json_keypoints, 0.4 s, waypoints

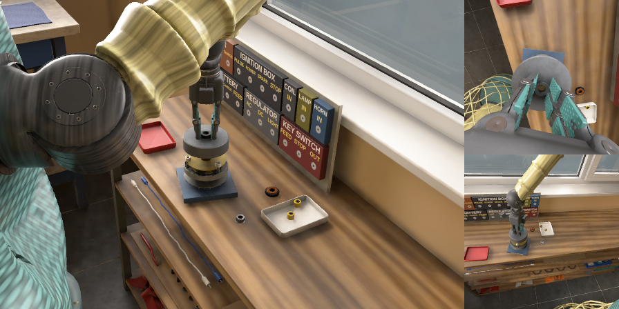R 652 -357 175, 0 0 -100, 4 -100 0, 25. Base. Camera -564 -397 898, 84 -2 -55, -1 -100 2
{"arm": {"points": [652.5, -357.6, 295.4, 651.6, -334.5, 175.5, 653.3, -379.6, 175.3]}, "base": [0.0, 0.0, 0.000]}

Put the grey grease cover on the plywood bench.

{"arm": {"points": [696.8, -357.5, 337.7, 695.9, -347.0, 217.7, 696.7, -367.5, 217.7]}}
